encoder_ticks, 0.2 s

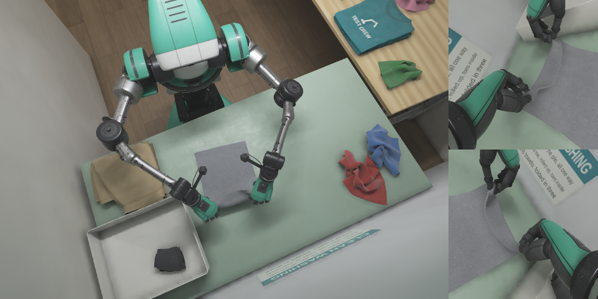R joints 116 32 -96 73 96 -55 5, 687 -82 99, -1 0 -100, 80 60 -1, 0, tips 14 46 122, 16 60 126, 3 55 124, -12 51 122, -28 54 109. L joints 96 33 -65 75 76 -70 2, 687 108 100, 0 0 -100, -80 60 0, 0, tips 23 -42 123, 26 -56 126, 4 -55 126, -12 -49 121, -28 -51 109. Torso joints 136. Base. Camera 791 -33 1206, -28 6 -96, 29 96 -2
3366,2411,951,2881,3143,1425,2100,0,14,46,122,16,60,126,3,55,124,-12,51,122,-28,54,109,3141,2419,1310,2898,2908,1254,2065,0,23,-42,123,26,-56,126,4,-55,126,-12,-49,121,-28,-51,109,136,0,0,2048

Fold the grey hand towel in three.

3354,2396,954,2852,3142,1432,2085,0,19,72,107,19,38,117,4,48,121,-12,51,122,-28,54,109,3137,2406,1309,2870,2906,1264,2048,0,20,-72,107,19,-37,117,4,-45,120,-12,-49,121,-28,-51,109,136,0,0,2048
